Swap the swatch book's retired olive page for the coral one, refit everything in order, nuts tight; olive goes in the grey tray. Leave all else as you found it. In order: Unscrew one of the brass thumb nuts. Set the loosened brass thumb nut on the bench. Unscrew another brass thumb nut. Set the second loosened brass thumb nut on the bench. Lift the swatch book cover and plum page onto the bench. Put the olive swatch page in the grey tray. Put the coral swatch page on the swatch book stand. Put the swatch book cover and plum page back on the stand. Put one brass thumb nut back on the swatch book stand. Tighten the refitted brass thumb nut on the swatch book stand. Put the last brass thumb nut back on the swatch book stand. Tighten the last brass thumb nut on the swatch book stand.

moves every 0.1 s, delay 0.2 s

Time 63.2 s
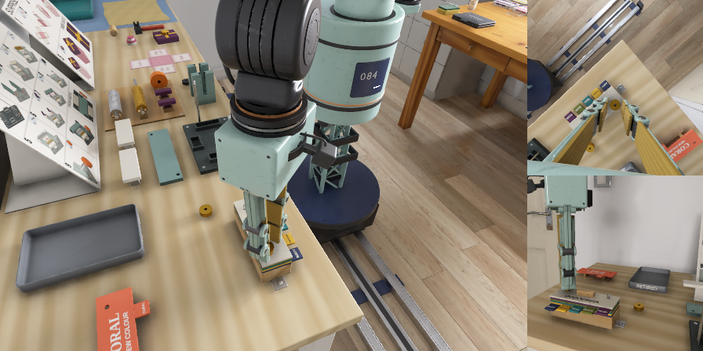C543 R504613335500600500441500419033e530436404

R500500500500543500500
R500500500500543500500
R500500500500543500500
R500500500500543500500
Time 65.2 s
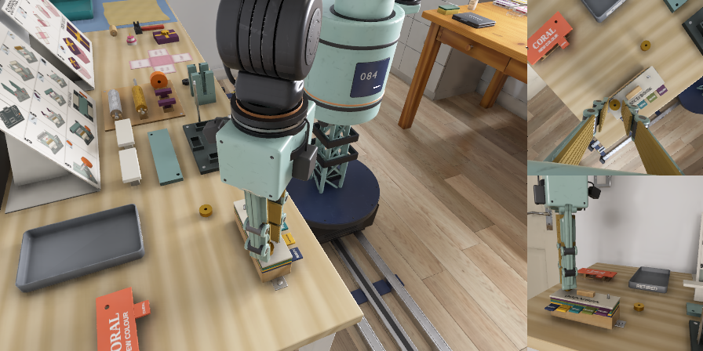C543 R504613335500600500555500583033e530436404

R500500500500543500500
R500502500500539500500
R500505500500530500500
R500507499500519500500
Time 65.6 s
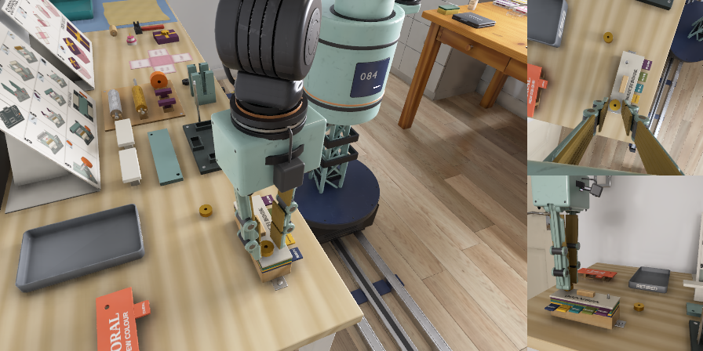C543 R504614335500600500593500537033e530437403

R500504500499509500500
hold
hold
R501500500500499500483
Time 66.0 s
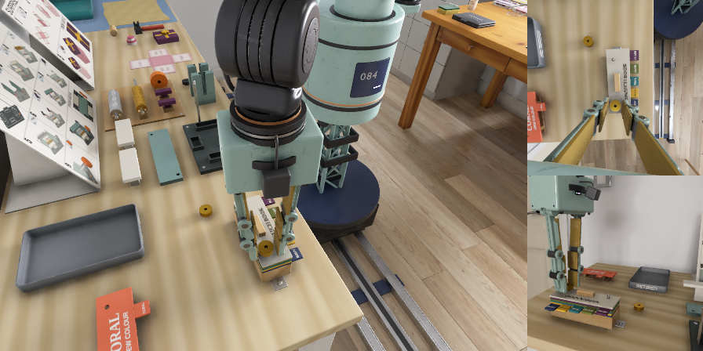C543 R504615335500600500598500520033e529437403

hold
R500500500
hold
hold
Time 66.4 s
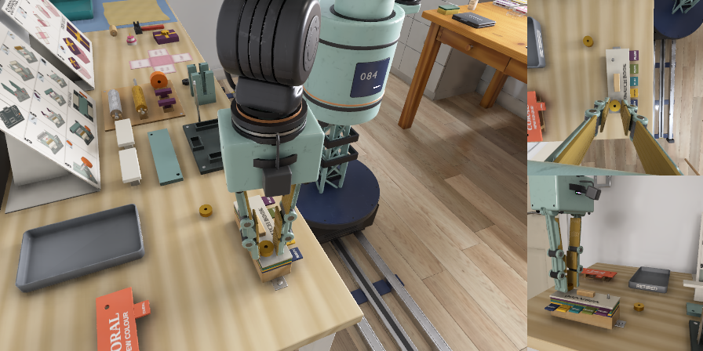C543 R504615335500600500598500521026e530437403

hold
R500500500500492500500
R500500500500476500500
R500500500500463500500
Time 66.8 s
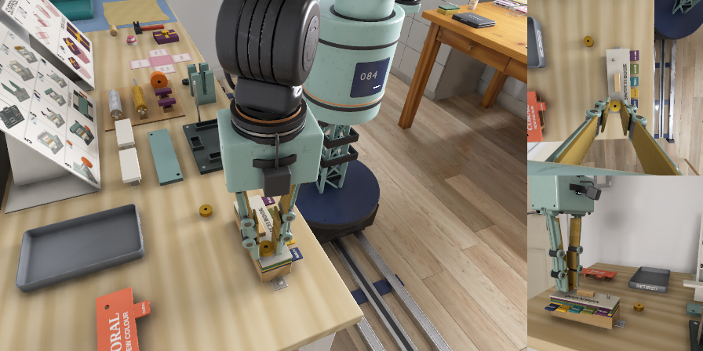C543 R504615335500600500597500524025e530437403

R500500500500458500500
R500500500500457501500
R500500500500458501500
R500500500500458500500
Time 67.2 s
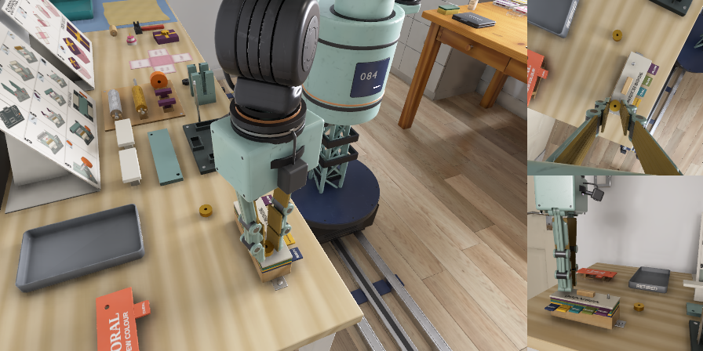C543 R504615335500600500568500573025e530437403

R500500500500457500500
R500500500500458500500
R500500500500458501500
R500500500500457501500
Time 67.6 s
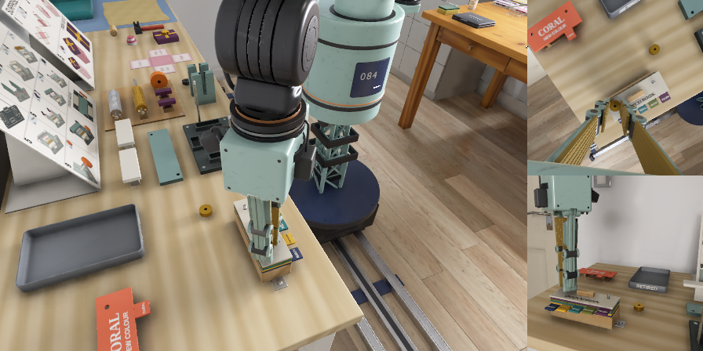C543 R504615335500600500514500599025e529437403

R500500500500457500500
R500500500500457500500
R500500500500457500500
R500500500500458501500
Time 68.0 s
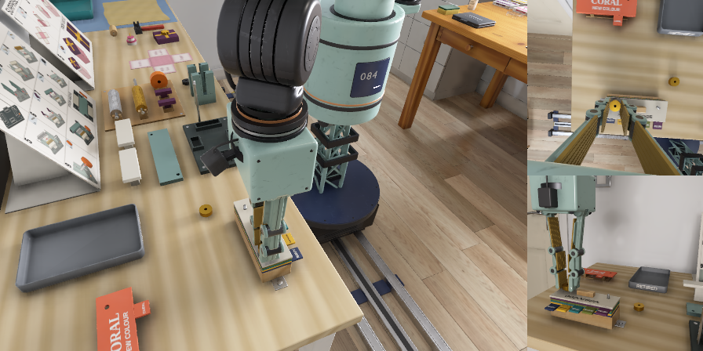C543 R504615335501600500454500589025e530437403

R500500500500458500500
R500500500500457500500
R500500500500457501500
R500500500500458501500
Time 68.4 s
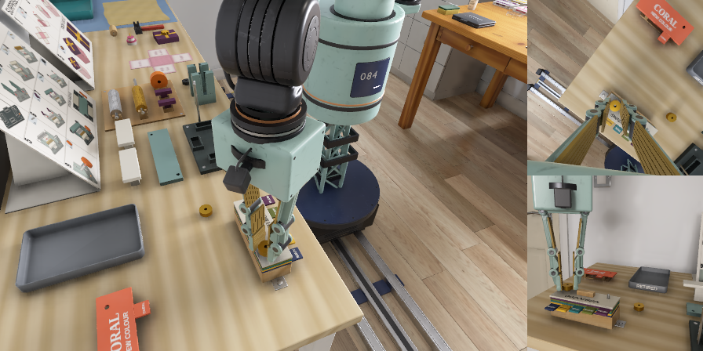C543 R504615335500600500411500546025e530437403

R500500500500458500500
R500500500500457500500
R500500500500457500500
R500500500500458500500
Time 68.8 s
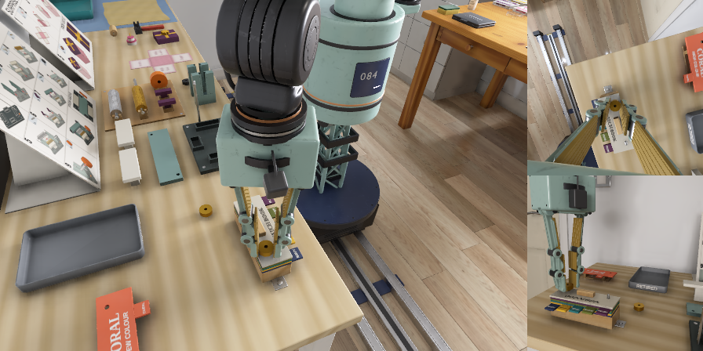C543 R504615335500600500401500486025e530437403

R500500500500458501500
R500500500500457501500
R500500500500457500500
R500500500500458500500
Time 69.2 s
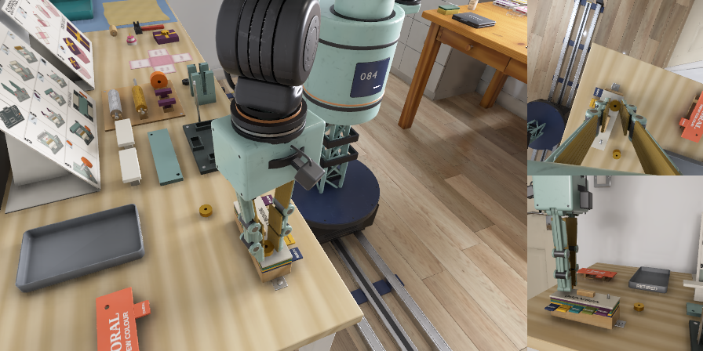C543 R504615335500600500427500431025e530437403

R500500500500458500500
R500500500500457500500
R500500500500457500500
R500500500500458500500
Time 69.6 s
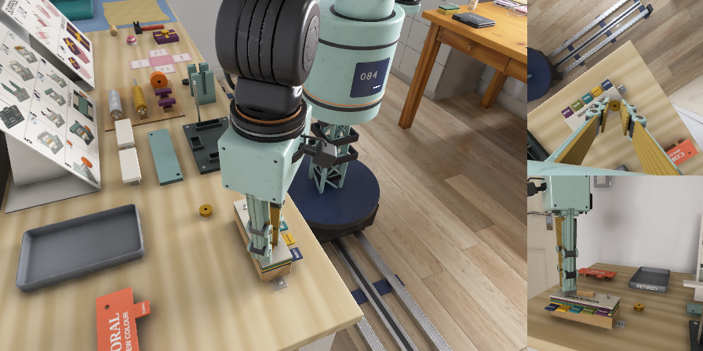C543 R504615335500600500480500402025e530437403

R500500500500457500500
R500500500500457500500
R500500500500458500500
R500500500500458500500
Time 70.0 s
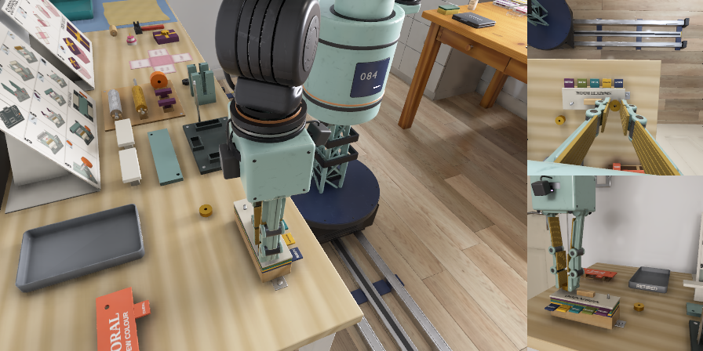C543 R504615335500600500541500409025e530437403

R500500500500458500510
R500500500500469500508
R500500500500486500500
hold
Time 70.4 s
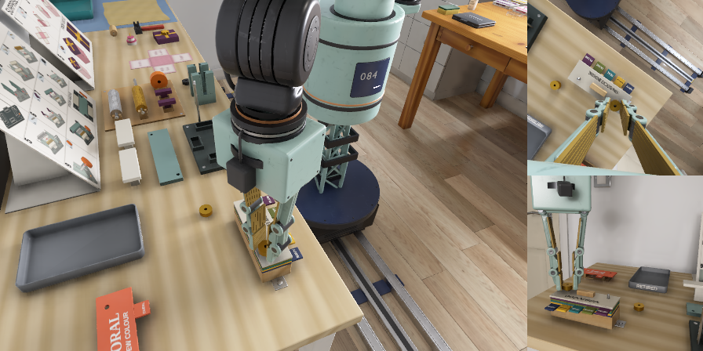C543 R504615335500600500583500444034e530437403

hold
hold
R500497500500508500500
R500494500500518500500
R500495500500530500500
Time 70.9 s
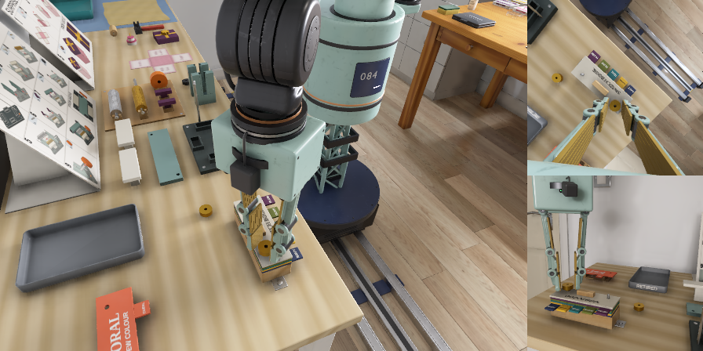C543 R504615335500600500582500443033e530437403

R500498500500538500500
R500500500500542500500
R500499500500543500500
R500500500500542500500
